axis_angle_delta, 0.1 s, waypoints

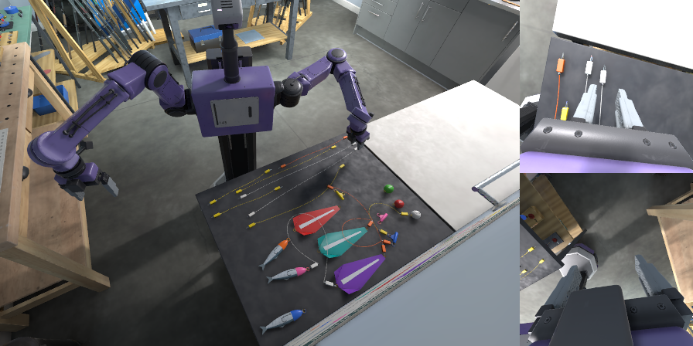R 487 -468 274, 0 0 -100, 0 -100 0, 94. L 222 569 68, -13 33 -93, 92 39 1, 34. Base. Camera 957 -20 934, -58 9 -81, 14 99 1

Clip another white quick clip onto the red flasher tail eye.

right position: 0.1 0.0 0.0
left position: -1.0 0.1 -1.5; rotation: -0.29 0.09 0.95 2.7
base: 0.0 0.0 0.0
